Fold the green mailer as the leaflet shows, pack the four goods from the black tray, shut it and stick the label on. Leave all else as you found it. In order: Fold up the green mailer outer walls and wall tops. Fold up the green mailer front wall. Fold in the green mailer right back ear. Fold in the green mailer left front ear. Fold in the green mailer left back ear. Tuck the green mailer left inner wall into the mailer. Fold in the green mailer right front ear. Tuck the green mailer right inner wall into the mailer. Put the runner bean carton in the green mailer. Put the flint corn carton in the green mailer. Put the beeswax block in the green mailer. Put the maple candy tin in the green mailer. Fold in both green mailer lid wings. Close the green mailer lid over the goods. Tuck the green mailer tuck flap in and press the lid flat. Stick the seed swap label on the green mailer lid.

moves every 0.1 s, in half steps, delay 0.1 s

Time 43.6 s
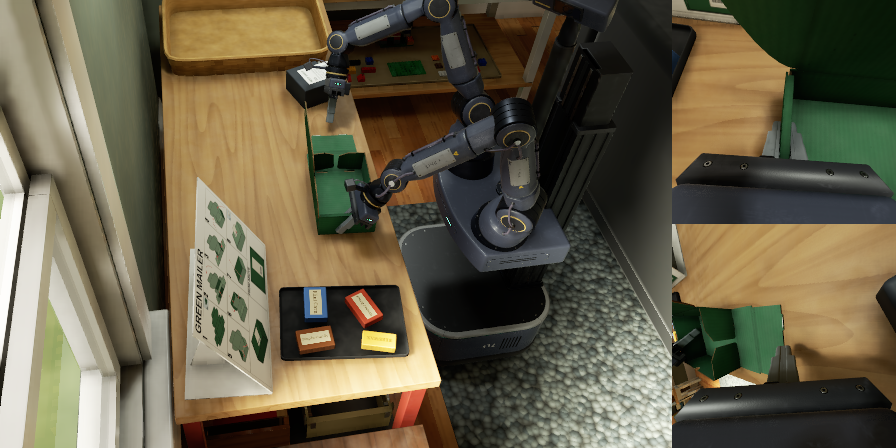C549 R519843646491581442489557581000e591755675 L526847545444583493487500599009e619749544

hold
R502500498
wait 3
R500504502 L501512494507500504500
R499504504500502500500 L501512494515500505500
R500504502 L502512492518498504500
L502512492515498505500
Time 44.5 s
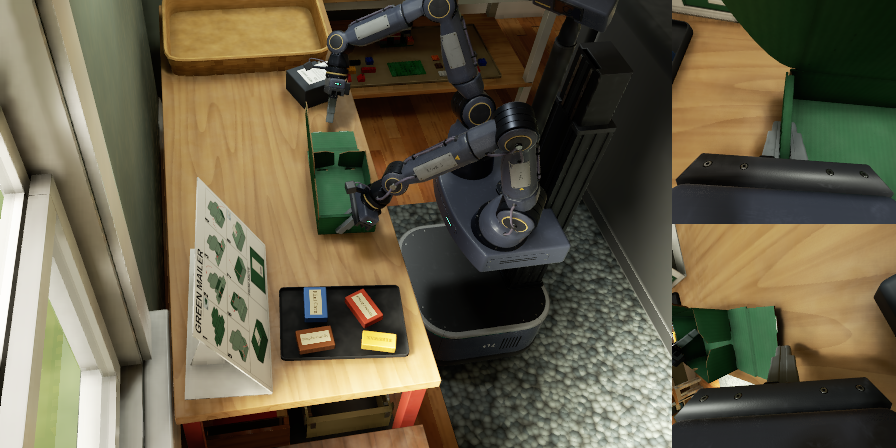C549 R519843646490581442490557581000e591755675 L526847545443582498487494599009e619750540

R503504488
R504504474
R505504468
R506502471
R505494479 L501512496491498502500
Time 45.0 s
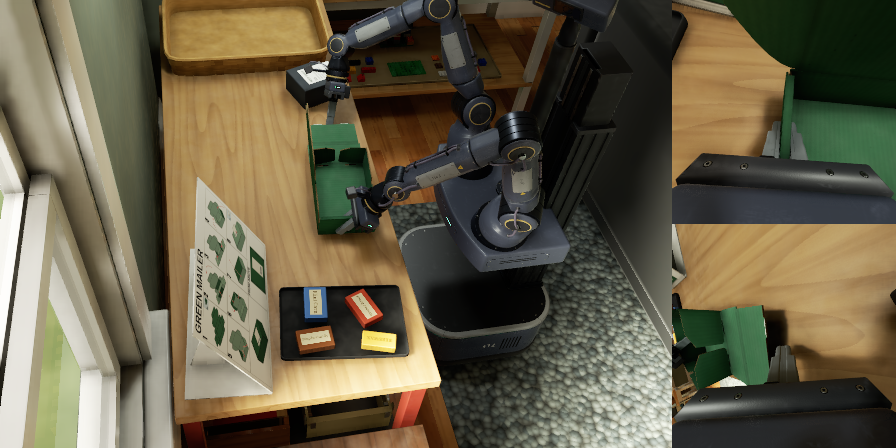C549 R519844642490581442490557581000e591754674 L526847544443582503487487598009e620750535

R503488484 L501512496484498500500
R505476479 L500514498482500500500
R507464467500500502520 L500512498485500501500
R508448453 L501512496
R510438445500500502540
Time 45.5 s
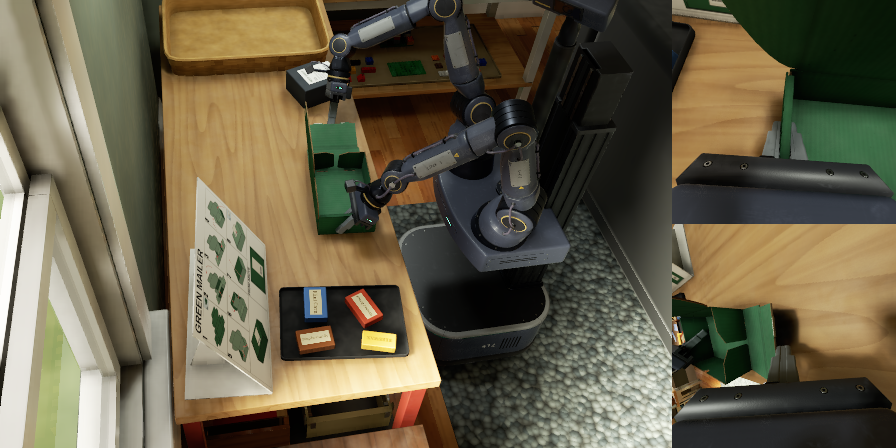C549 R520839636490581442490557581000e594753673 L526847545444583493487499599009e619749544

R508446442498504508500 L501512494500500502500
R508462442497510514540
R506476446496512518540
R504482446496514520539
R501490447498514520500
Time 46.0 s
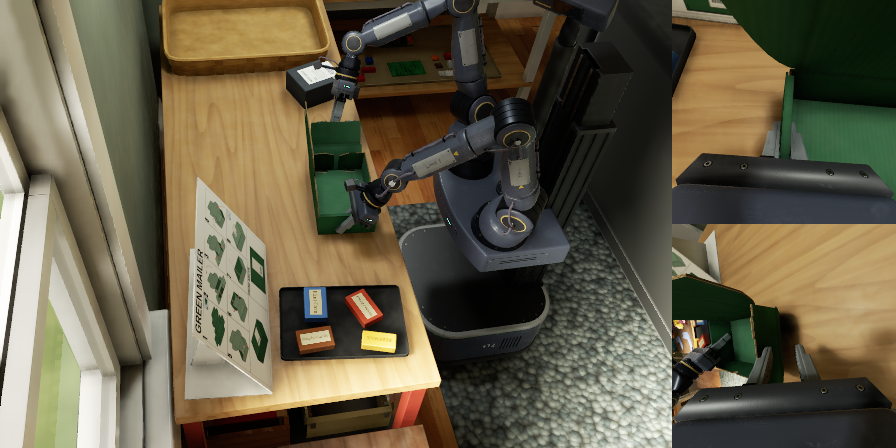C549 R522826622479579442489557581040e604749673 L526847545444583493487500599009e619749544

R503496449498514518500
R503502449504512519500
R504508452510512521500
R506514452512510519500
R507520457515506516500e503490458
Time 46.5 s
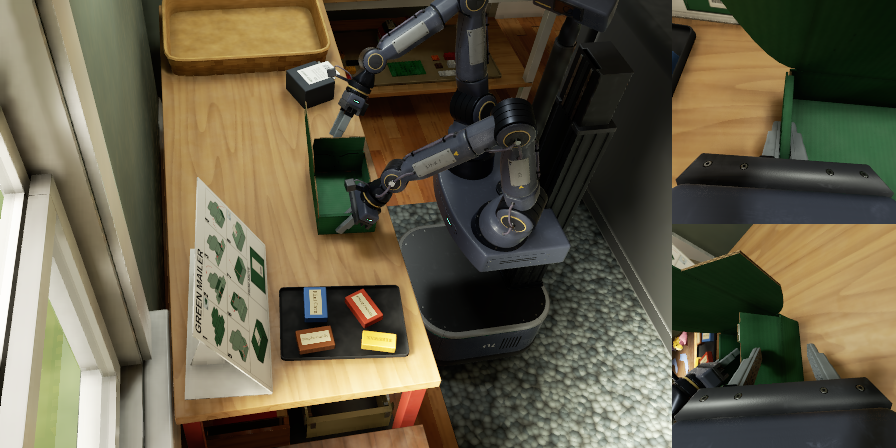C549 R522825608458574448489553584065e608748672 L526847545444583493487500599009e619749544

R507530457517504514500e500490443
R507538459518504510494
R500544471521502507500
R496548483528500504484
R488546497532500505500
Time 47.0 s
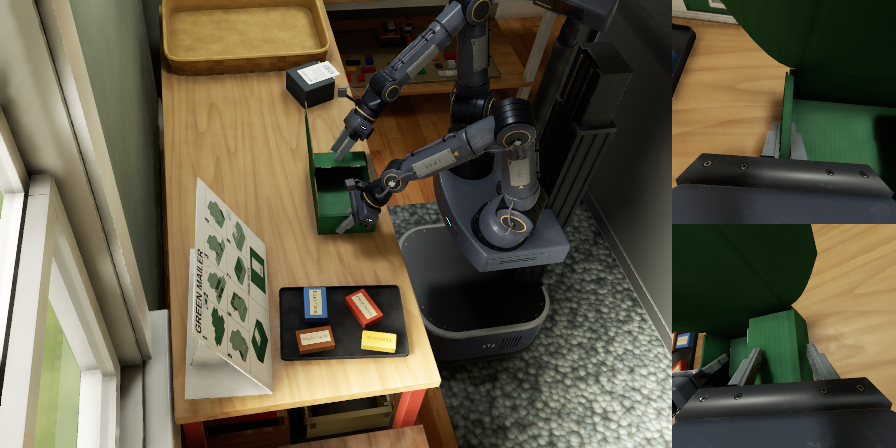C549 R523833598447576461488538592059e608746657 L526847545444583493487500599009e619749544

R488548499532500503490 L501512496
R487546505532500503500
R489544504530500503493
R490536508528500504500
R490528508520500502489
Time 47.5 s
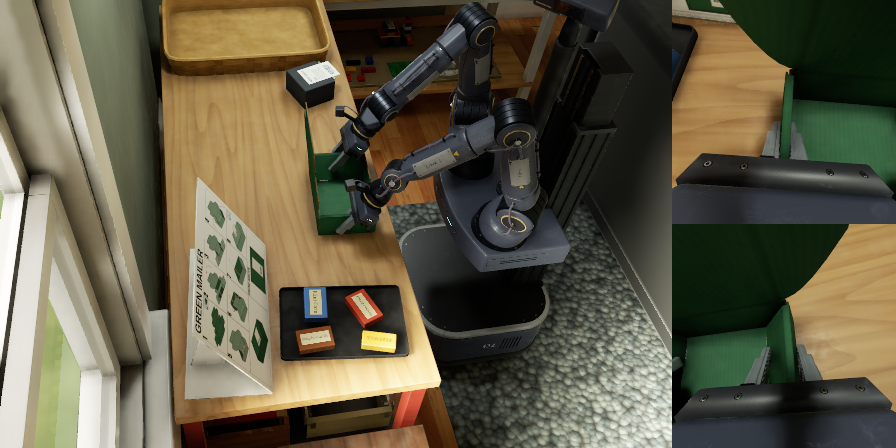C549 R520843598444581484487510599035e608748635 L526847544444583493487500599009e619749544

R493516513510500500500
R495508511504500499490
R494508517502502498490
R496506520502502498490
R496502518504502499490
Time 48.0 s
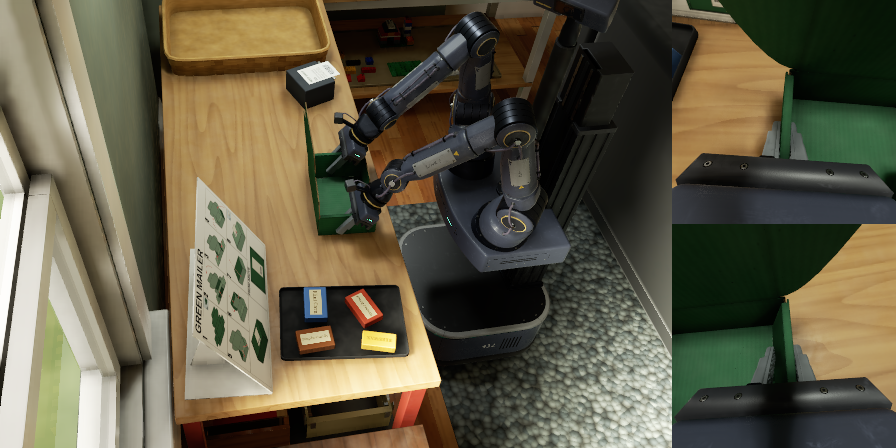C549 R519845599443582490486502599025e608749629 L526847544444583492486500599009e619749544

R497500514506502499490
R497500512506502501490
R498502510506502501490
R498504508504502499491
R499504506504502499492
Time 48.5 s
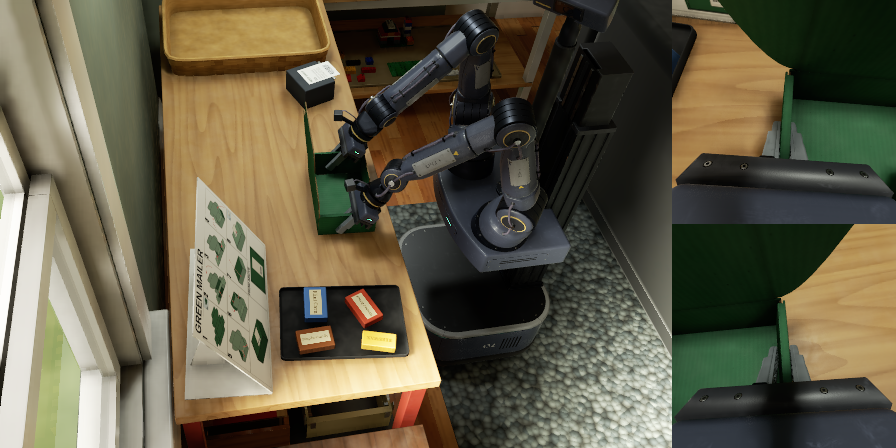C549 R518844601443582491486502599016e609749631 L526847545444583493486499599009e619749544

hold
R497504503
hold
R499504504502500500495
hold
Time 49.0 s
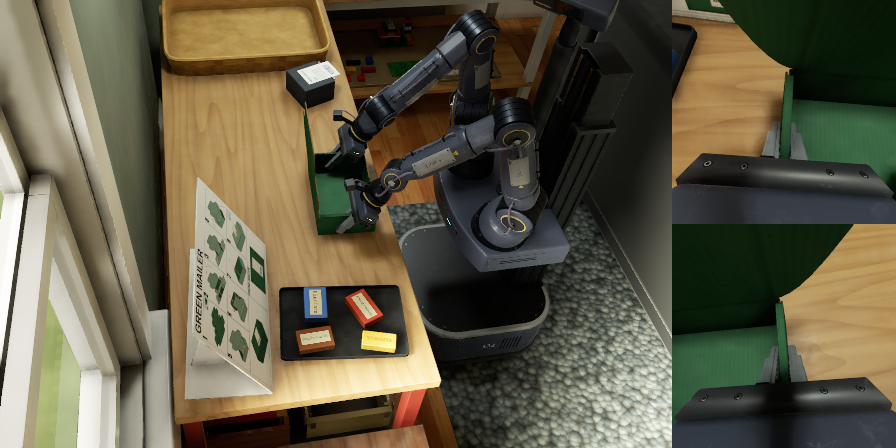C549 R518844601443582491487501599012e608749631 L526847545444583492486500599009e619749545

R500504502502502500500
hold
R500508502
R500516502
R500528502
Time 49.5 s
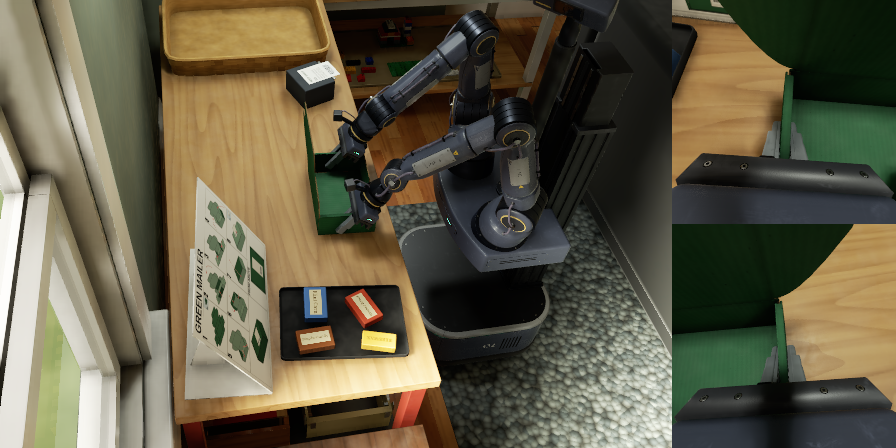C549 R518844602443582492486500599009e608749630 L526847545444583492486500599009e618749545

R500538502
R500544502
R500540502
R500536502
R500534502
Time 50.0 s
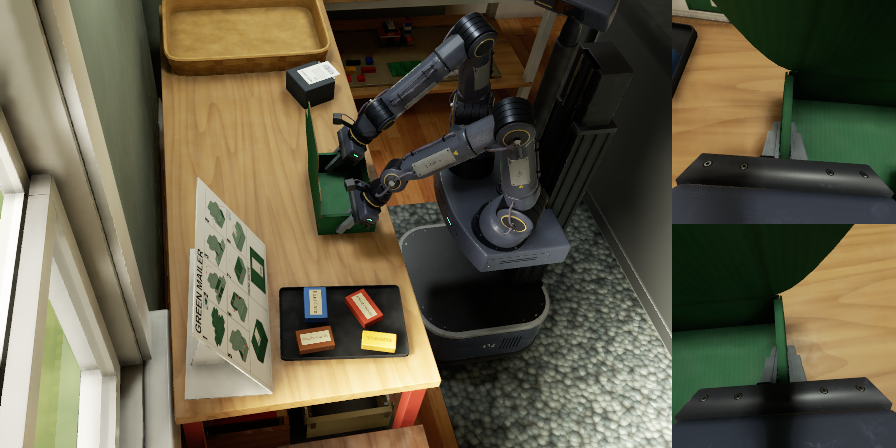C549 R518847602443582492486500599010e607750629 L526847545444583492486500599009e618749545

hold
hold
hold
R500530502500502502519 L501510496499500504519
R496514501500500502500 L498504500
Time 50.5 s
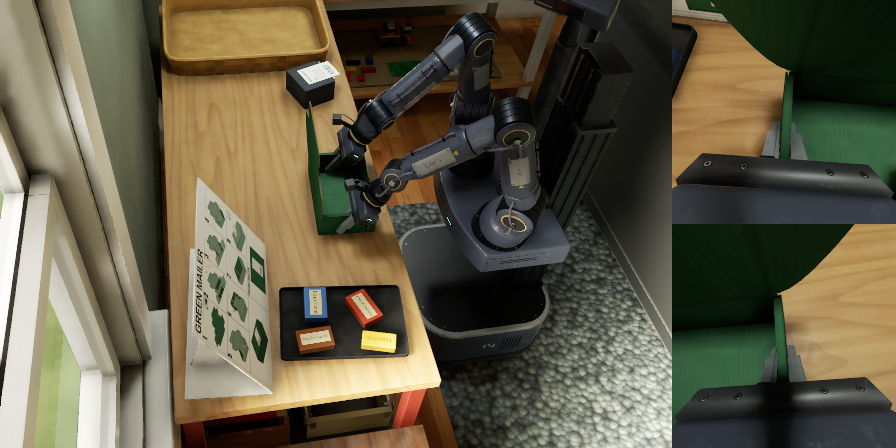C549 R518847602444582492486500599009e607750629 L526847545444583492486500599009e618749545

R492500500500498502500 L496498501500498502500
R492496500 L496496501
R496490501 L498492500
R506456501 L507458497
R514420503 L513420499
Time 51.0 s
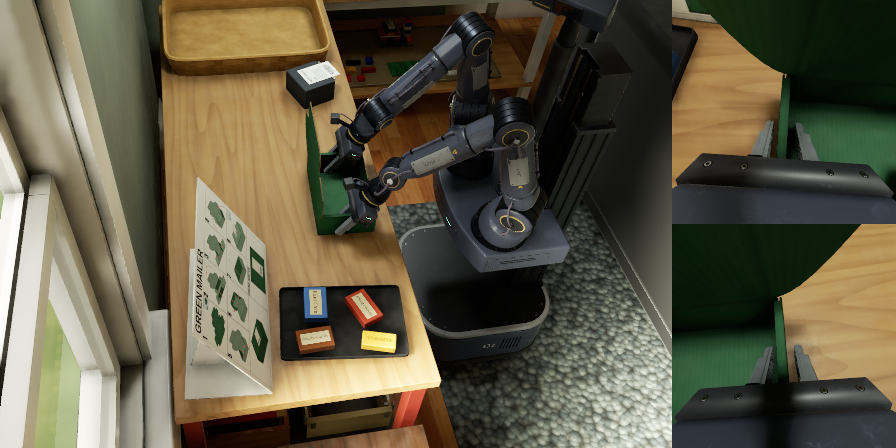C549 R517846602444582492485500599028e607750630 L525846545444582492485500599028e619749545

R518404504 L516402501500500502500
R517408508 L519408496500500500540
R524446540 L537438463498506498540
R535482575 L556466424497514495540
R540502589 L554486403494526489540
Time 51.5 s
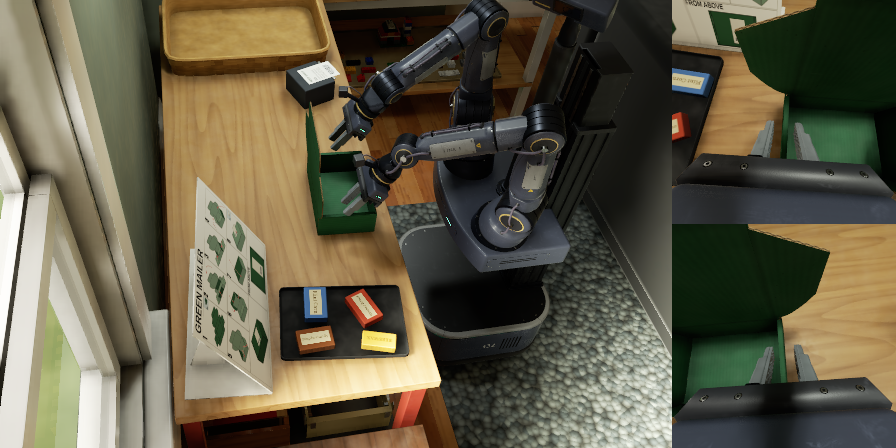C549 R521825605443582492485500599028e617745645 L531824542444582492487500599032e636746536

R539504584 L541496396492540482500
R523506552 L525502397490550479500
R510506521 L519504396489554477500
L517508395487558475500
L515514393487560475500
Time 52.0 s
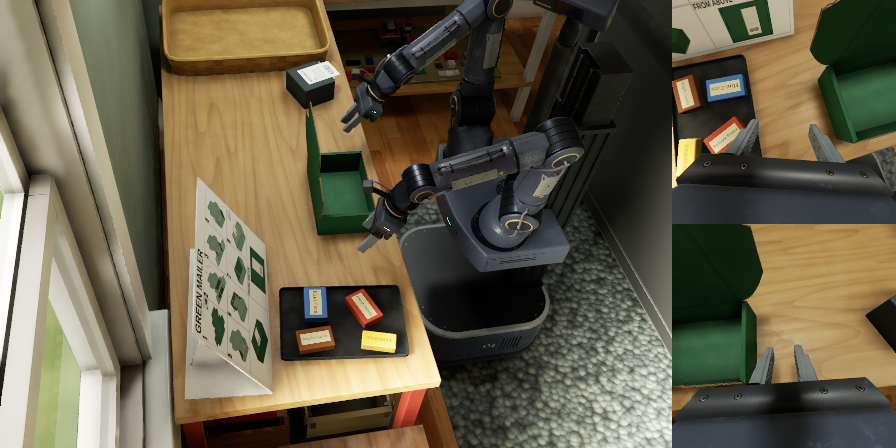C549 R529825622443582491485500599028e622744664 L540822514457590505524506597072e639748529

L511530394487562475500e415530467
L505550403487562475500e408542461
L501568422487562475500
L497574450489558477500
L498554473491540484500
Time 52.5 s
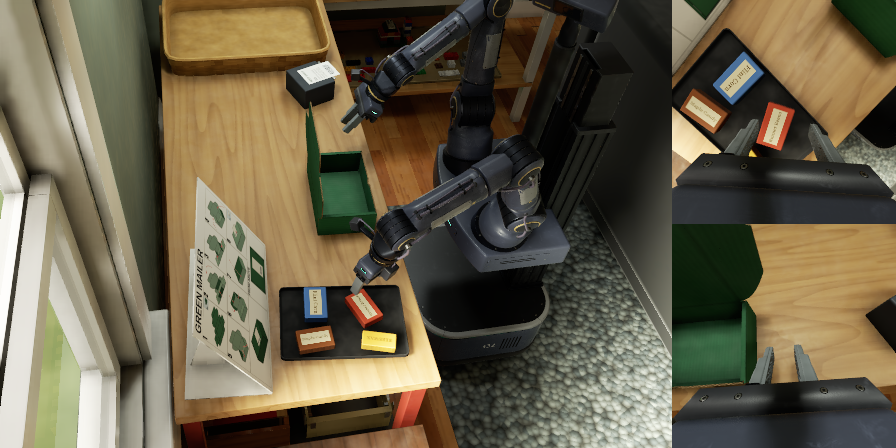C549 R529825622443582492485500599028e622744664 L542832488485598511574503567072e616757521

L500524492495518493500
L502504500
hold
hold
hold
hold
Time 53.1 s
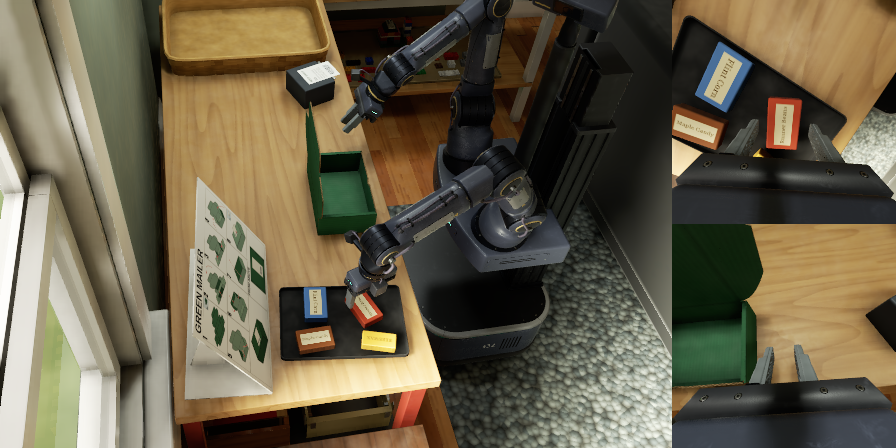C549 R529825622443582492485500599028e622744664 L541839484495599509585500552072e609762519

R502502502
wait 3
L504516499498498500495
L505534495
L505548497
L502552500
L502534502500500502495
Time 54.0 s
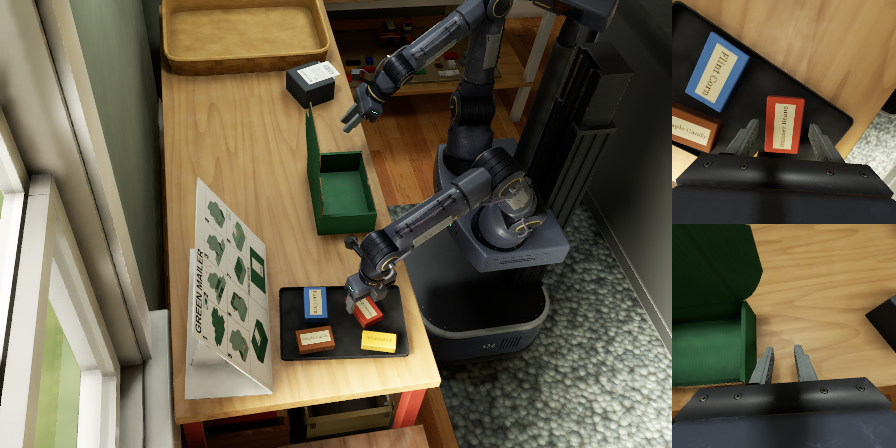C549 R529825622443582492485500599028e622744664 L542845484495599509585500553068e608763518

L502512500
hold
L502500500500500500495
hold
L502500500500500500495
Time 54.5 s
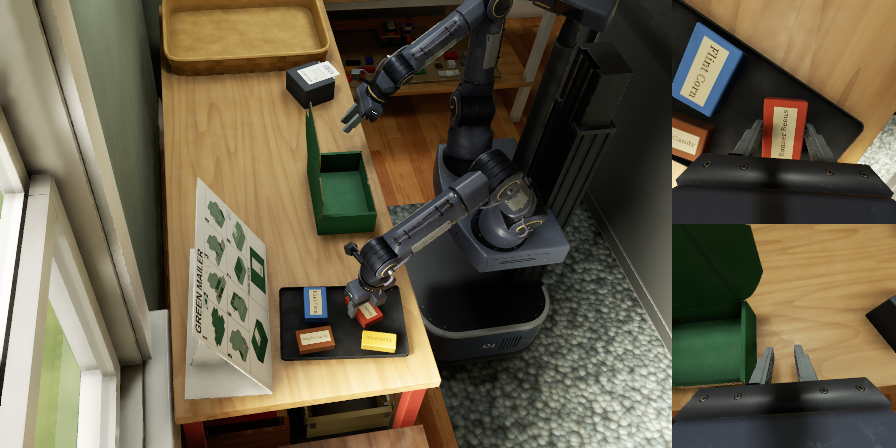C549 R529825622443582492485500599028e622744664 L542849484494599509585500553058e608763517

hold
L500502500500500500495
hold
L502500502
L502494502
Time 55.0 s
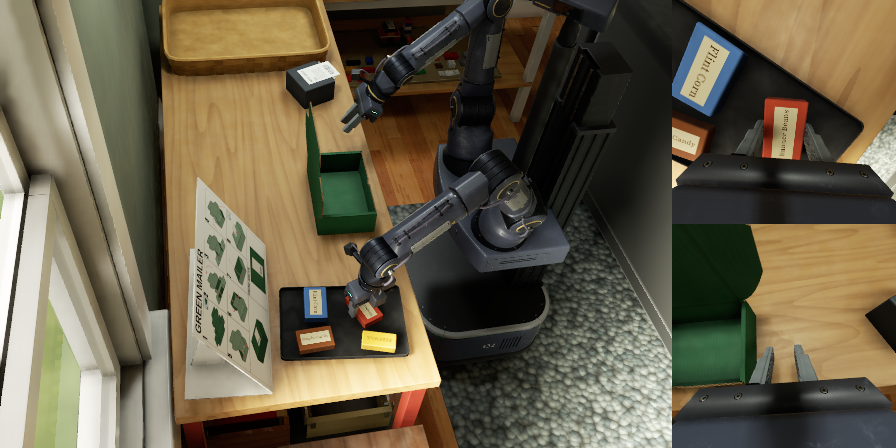C549 R529825622443582492485500599028e622744664 L542849484494599509585500553054e608763517

L502482502
L502464500
L502454500
L502468500
L500486502
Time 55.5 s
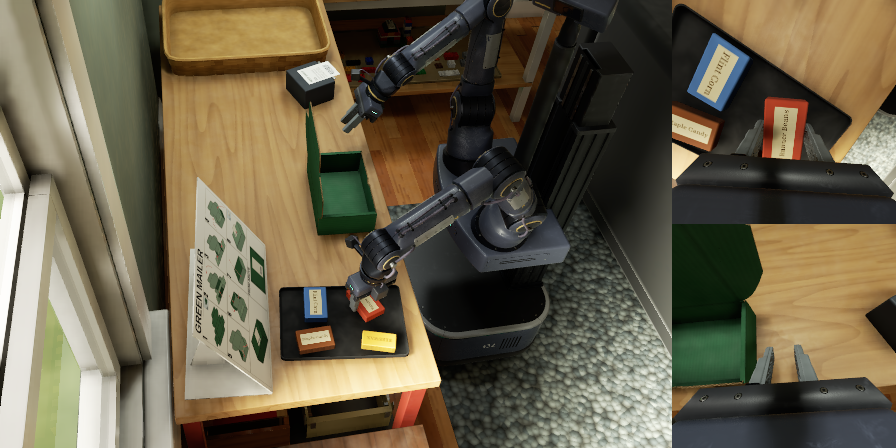C549 R529825622443582492485500599028e622744664 L542841484494599509585500553054e609762518

hold
hold
L502502500
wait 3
L496488544500472500500
L493476589500442500500
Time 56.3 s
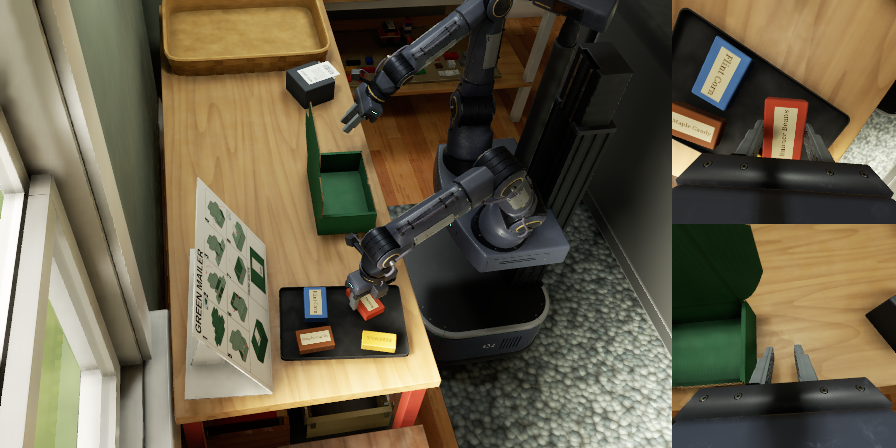C549 R529825622443582492485500599028e622744664 L542841484494599509585500553054e610762518

L491470608500432500500
R502502502 L491472608500432500500
L489474604500432500500
L489474606502432500500
L491474607502436500500e509480551
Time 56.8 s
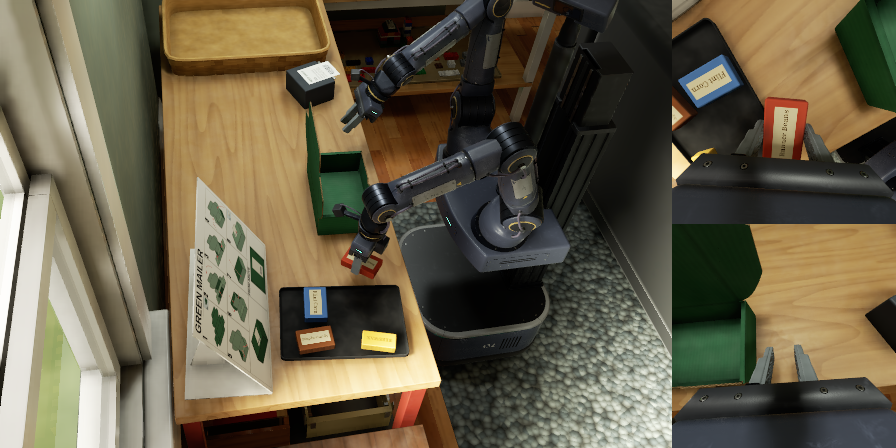C549 R529825622443582492485500599028e622744664 L539834510490599504541501591054e617753531

L491476608500438500500
L486480610500448500500
L483486613502460500500
L480490619502474500500
L477496622500486500500
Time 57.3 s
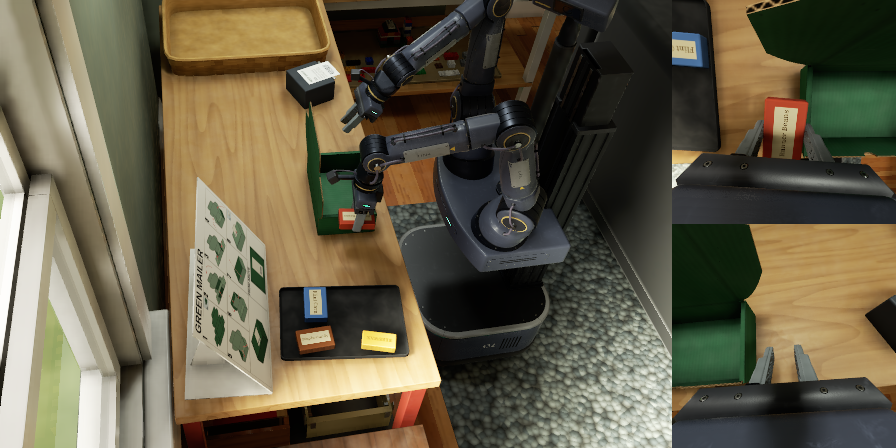C549 R529825622443582492485500599028e622744664 L536828539489599499491500600054e618749544

L475498622500494500500
L475502622
L476506618
L478512608
L484532584
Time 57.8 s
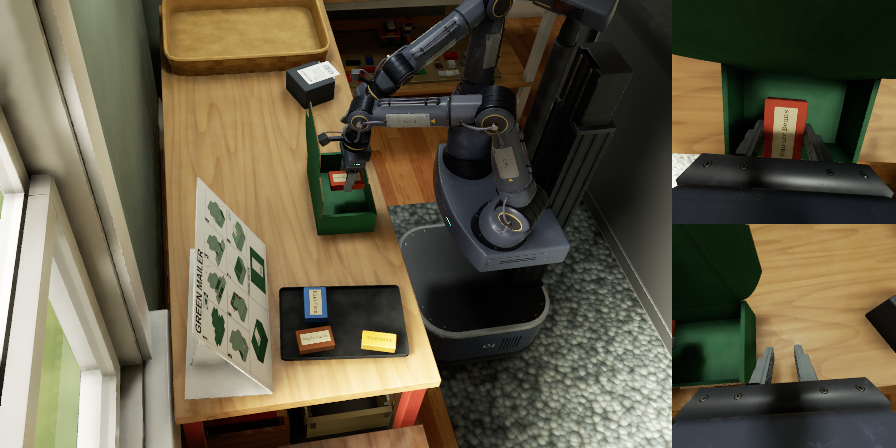C549 R529825622443582492485500599028e622744664 L529827572490599498485501599054e610752559

L488552553
L494572527
L500580510e479516520
L502570500
L502554498500500500512
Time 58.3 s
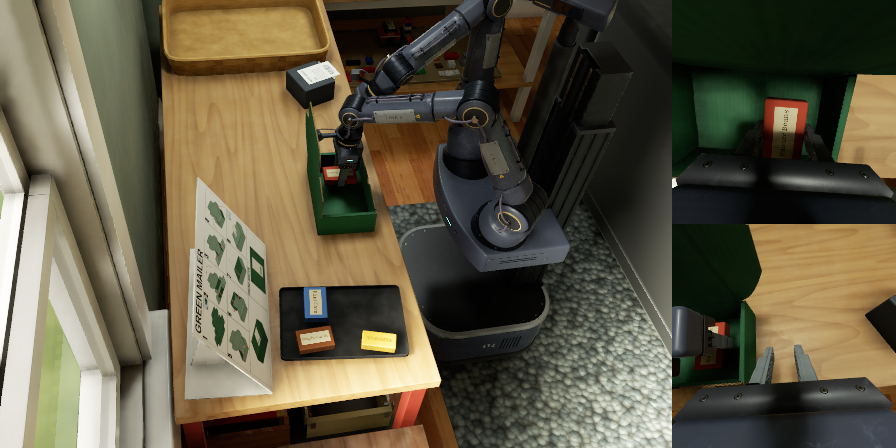C549 R529825622443582492485500599028e622744664 L526842586490599498485500599054e603757568

L503528497
L502510498
hold
hold
hold
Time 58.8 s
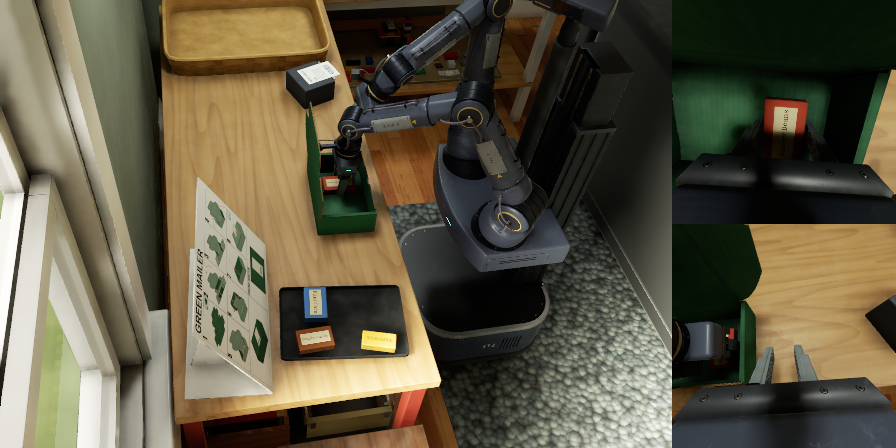C549 R529825622443582492485500599028e622744664 L526849586490599498485500599066e601758569

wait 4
L503500497
hold
hold
hold
L502466498
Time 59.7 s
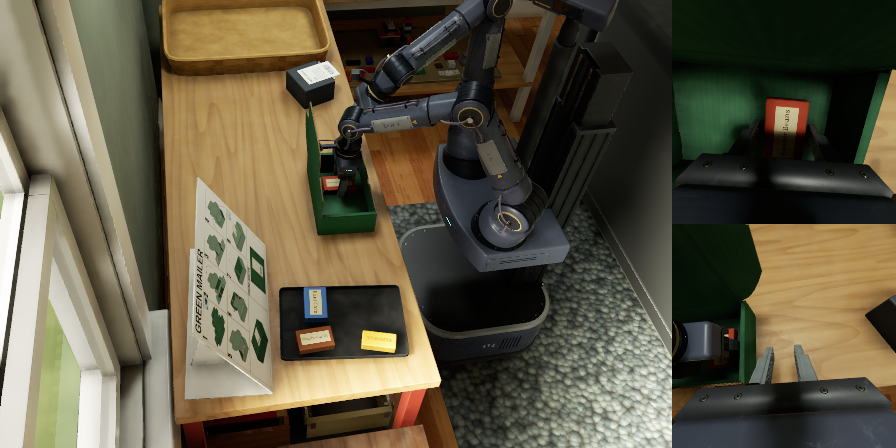C549 R529825622443582492485500599028e622744664 L526849586490599498485500599066e601758569

L502428498
L502410500
L504418493500500500505
L517448450
L531480404
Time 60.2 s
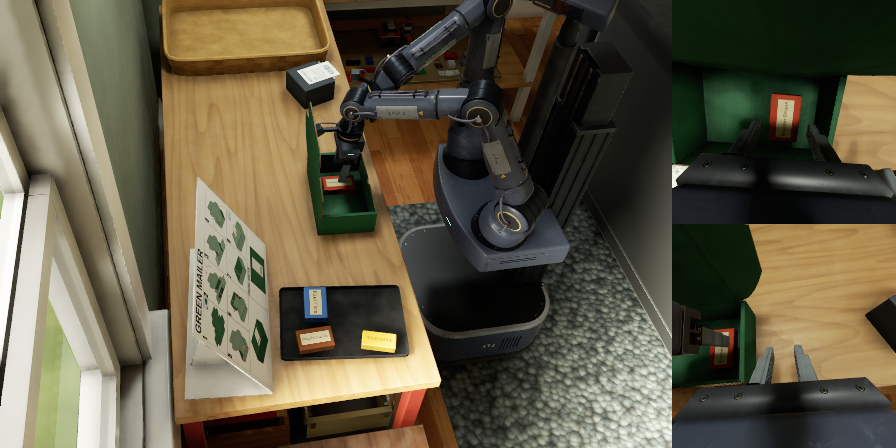C549 R529825622443582492485500599028e622744664 L527832585490599498485500599066e606755566

L537492385
L538494383
L537494385
L536494381500498500500
L529494386500490500500
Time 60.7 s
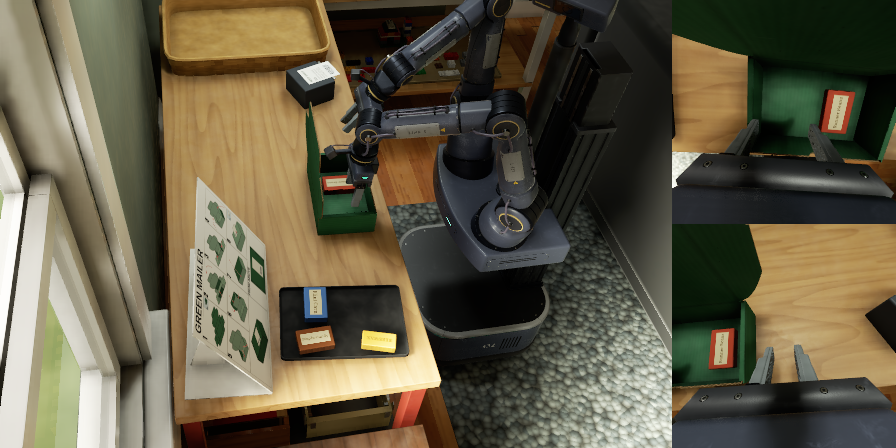C549 R529825622443582492485500599028e622744664 L535828556490599498485500599071e617749550

L520496390500480500500e516498473
L510498390498468500500
L502498390498456500500
L491500394500446500500
L479504399500440500500
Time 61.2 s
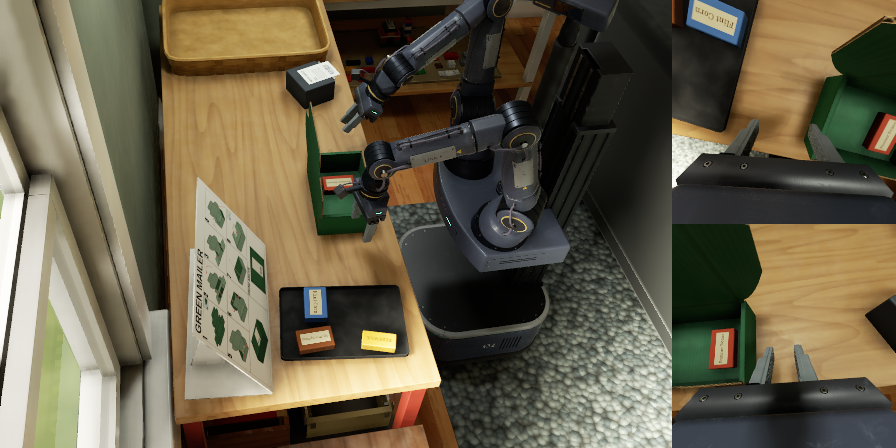C549 R529825622443582492485500599028e622744664 L539827526490599496462500593071e620749542

L468506403498436500500
L459510407498434500500
L449514417500434500500
L437516421500434502500
L432518428500436502500
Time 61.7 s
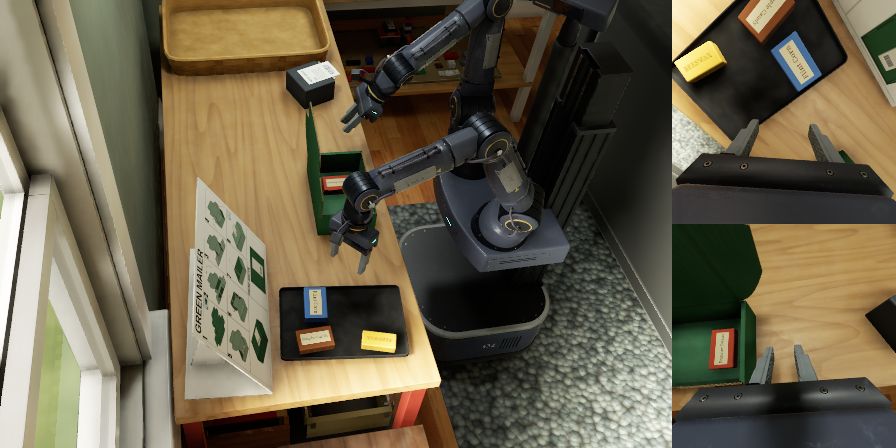C549 R529825622443582492485500599028e622744664 L529828500495600492416500555071e601758539

L433524434500434502500
L449538454500436502500
L465548472498442502500
L483532486498464502500
L495512495500486502500
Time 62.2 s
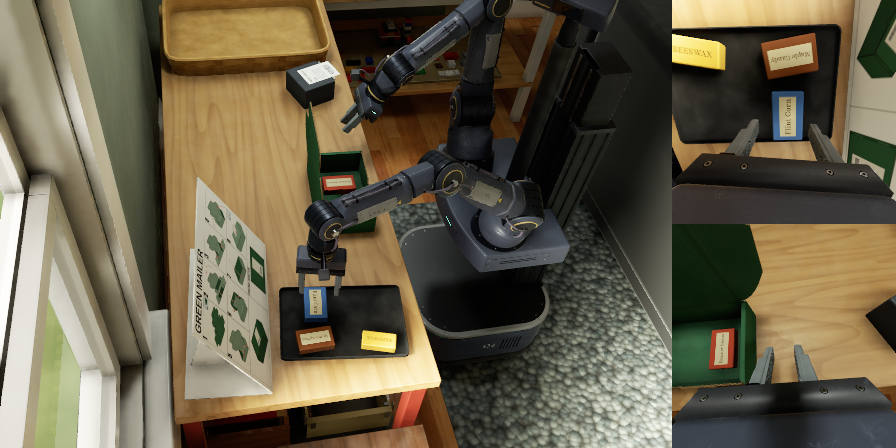C549 R529825622443582492485500599028e622744664 L514837485500599490400500498071e581780532

L500500500
hold
hold
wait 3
L503500503
hold
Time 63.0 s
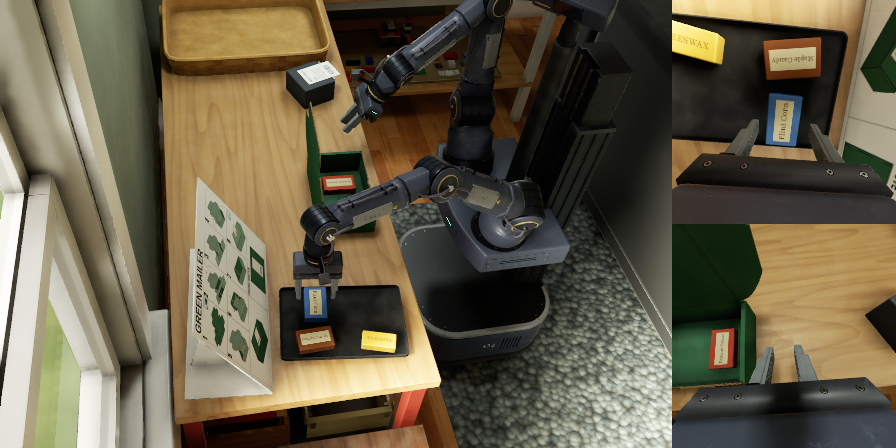C549 R529825622443582492485500599028e622744664 L513838484500599490400500492071e580782531

hold
hold
L504518501500502500495
L504536501
L502548500500502500500
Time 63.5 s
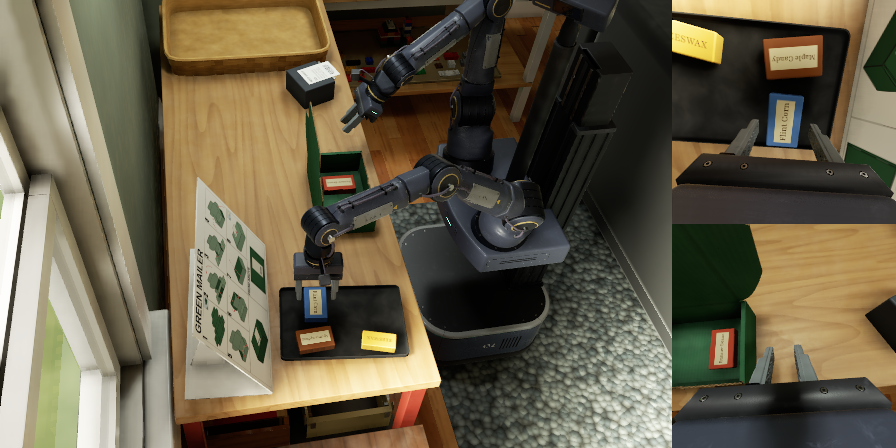C549 R529825622443582492485500599028e622744664 L513841485500599490400500493071e580782531

L502552500
L502534500
L502512502
hold
L502500500500500500495
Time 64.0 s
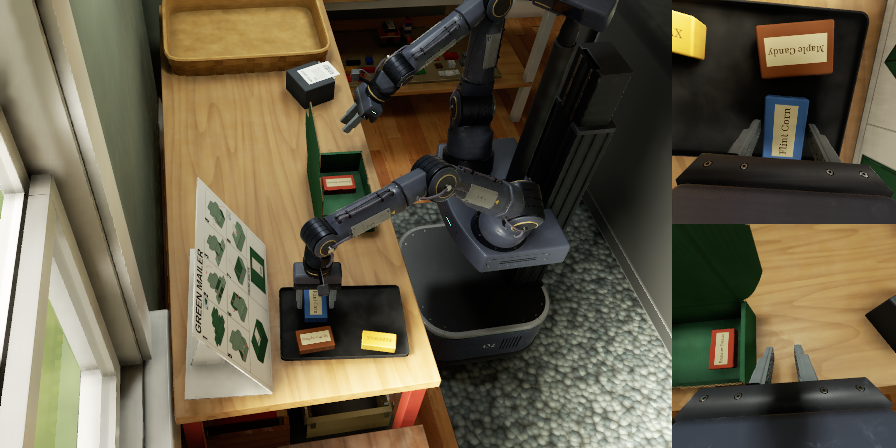C549 R529825622443582492485500599028e622744664 L513849485500599490400500494066e579783532

hold
L502502500500500500495
hold
L504500501500500500495
hold
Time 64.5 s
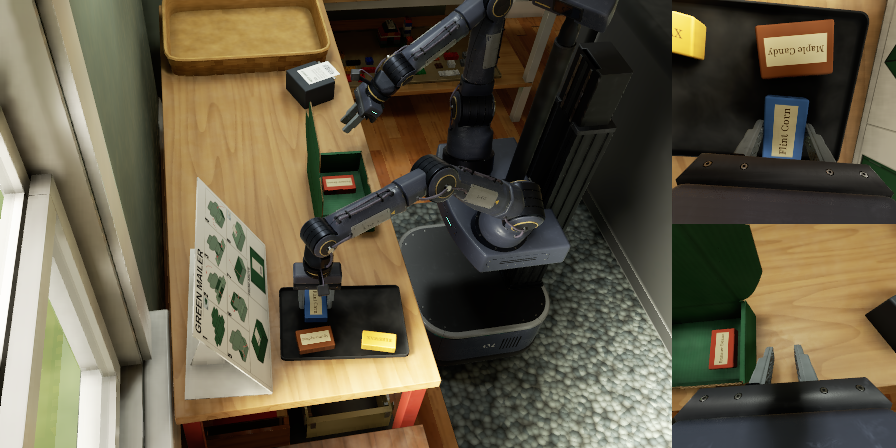C549 R529825622443582492485500599028e622744664 L513849485501599490400500494055e579783532

L502498500
L502492502
L502484502500500500495
L502466500
L502454498
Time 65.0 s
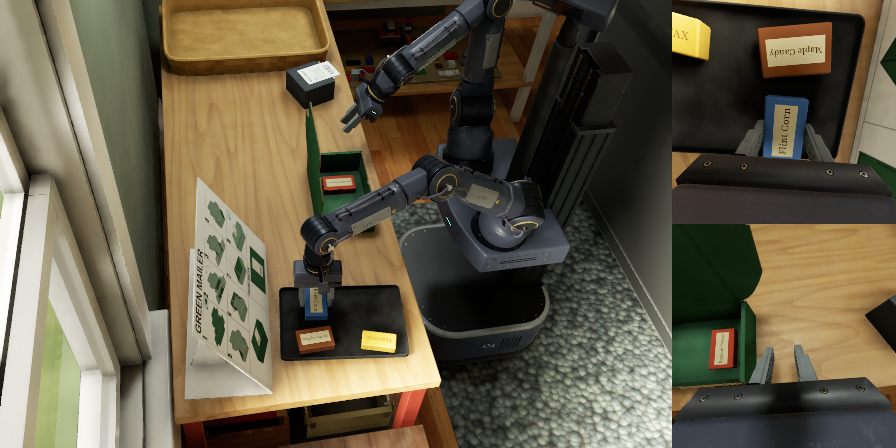C549 R529825622443582492485500599028e622744664 L513847485501599490400500494054e579782532

L502464500
hold
hold
L502500500
hold
hold
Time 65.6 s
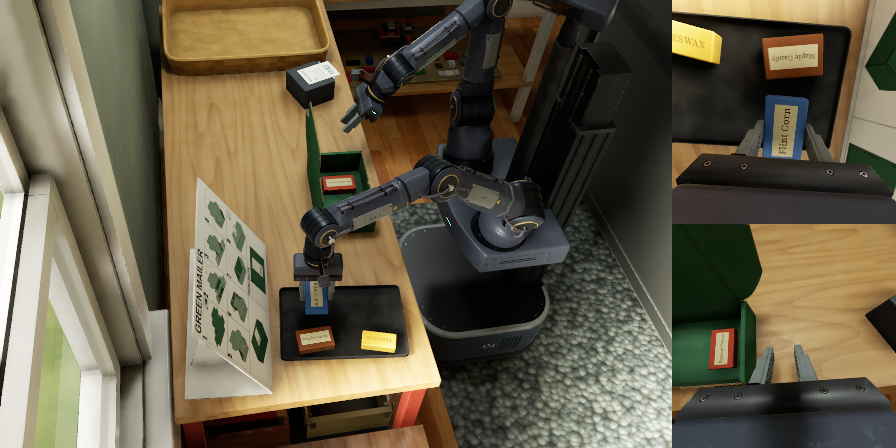C549 R529825622443582492485500599028e622744664 L513840484501599490400500494054e580782531

L531484527500528500500
L560466552500556500500
L572458563500566502500e584398547
L570464562500566500500
L566468566500566498500
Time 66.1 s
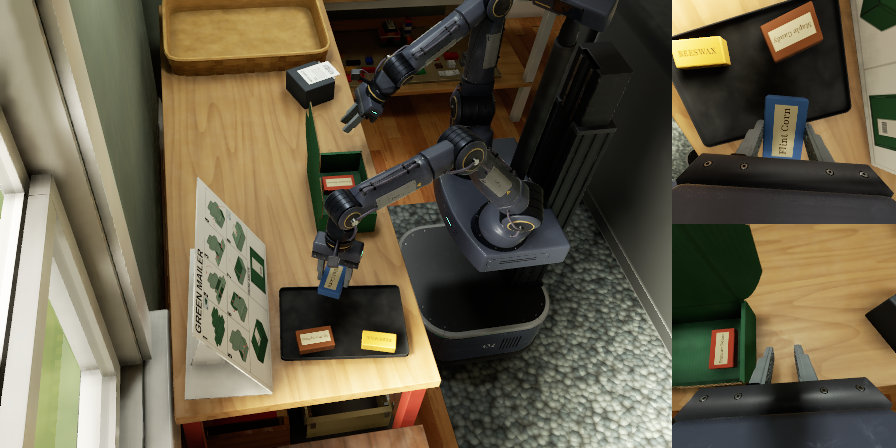C549 R529825622443582492485500599028e622744664 L525834495496599490405499532054e592766538

L558470572500568498500
L544476579500568498500
L531484585500566498500
L517492592500564500500
L507496600500564500500
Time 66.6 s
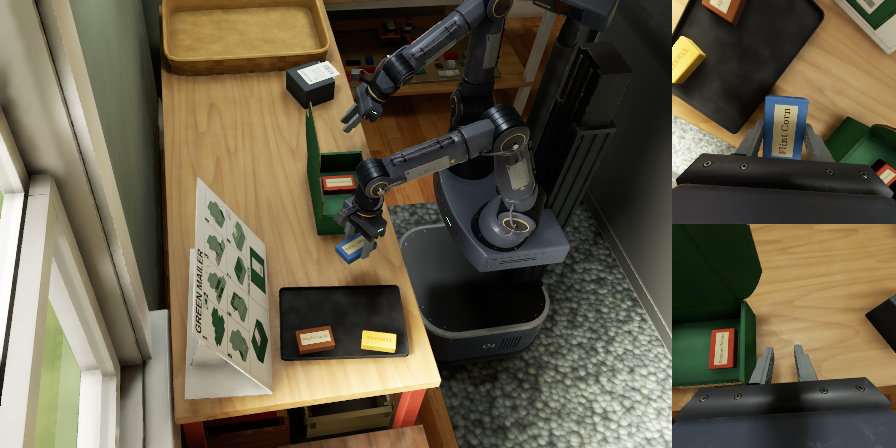C549 R529825622443582492485500599028e622744664 L537827515491599494443500582054e613751541

L499498606500556500500
L491500607500544500500
L484502611500532500500
L479502616500520500500
L478506612502508500500
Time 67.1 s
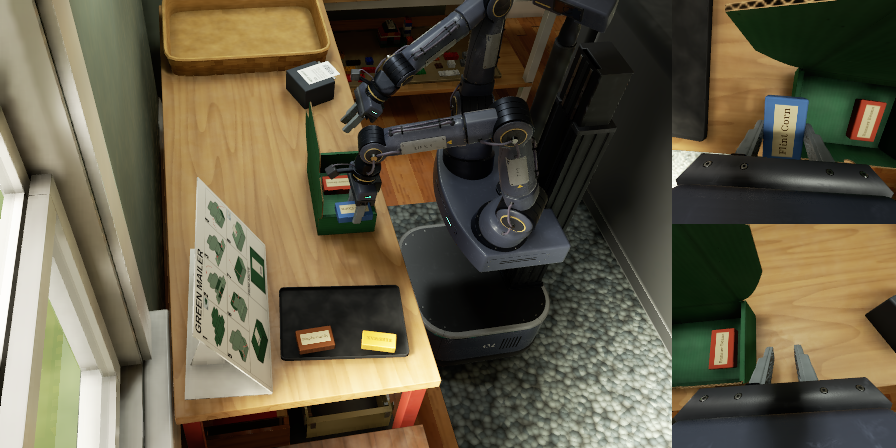C549 R529825622443582492485500599028e622744664 L535827545490599497483501598054e617749546

L476514607
L480532582e469512547
L487552550500500500500
L496570526
L500580508
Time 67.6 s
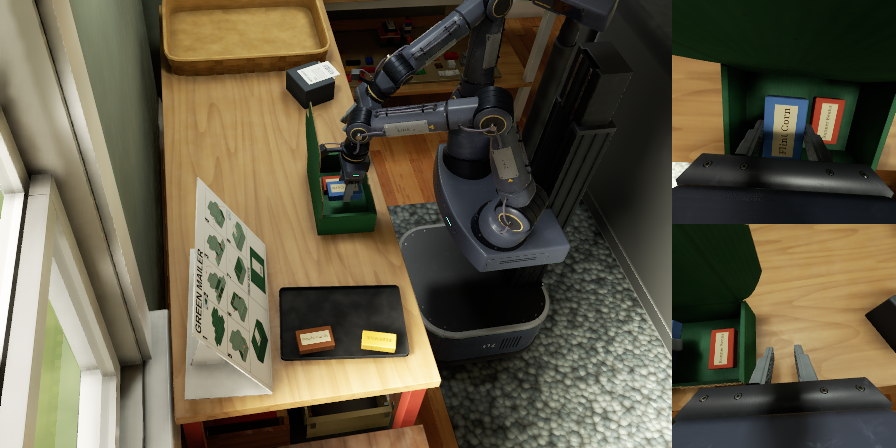C549 R529825622443582492485500599028e622744664 L529836567490599498485500599054e610752557

L502568500
L502552498500500500512
L502528498
hold
hold
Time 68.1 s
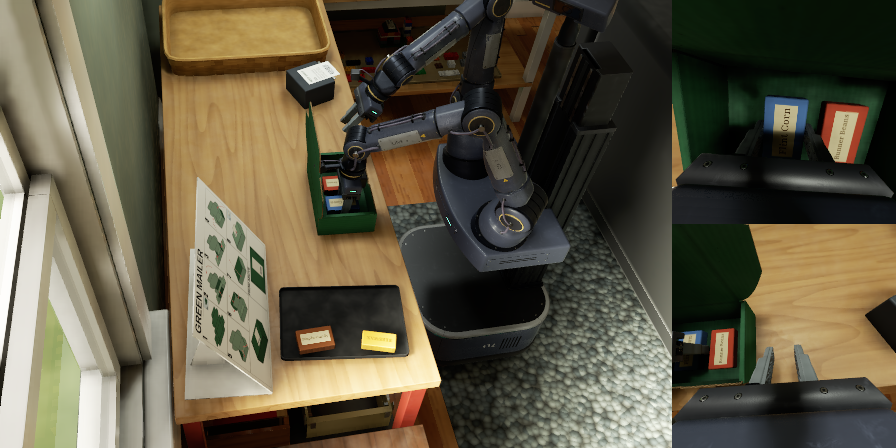C549 R529825622443582492485500599028e622744664 L529849567490600498485500599054e604755559

hold
hold
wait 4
L500502498
hold
hold
